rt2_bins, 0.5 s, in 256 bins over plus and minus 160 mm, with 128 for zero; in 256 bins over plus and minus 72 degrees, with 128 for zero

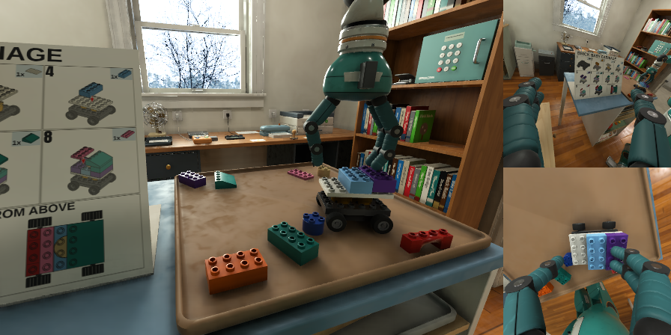R 312 -416 990, 1 0 -100, -77 -64 -1, 69, tips 0 -44 145, 12 42 147, -12 42 146. L 421 456 1198, 58 -79 -19, -76 -61 22, 126, tips 0 75 145, 12 -74 147, -12 -74 147. Base. Head -45 17. Camera 174 -66 1080, 67 -68 -29, -71 -70 0

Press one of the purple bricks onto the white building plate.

0 127 128 126 129 127 128 116 128 128 128 128 128 128 128 128 128 128 128 128 128 128 128 0 128 128 128 128 128 128 128 128 128 128 128 128 128 128
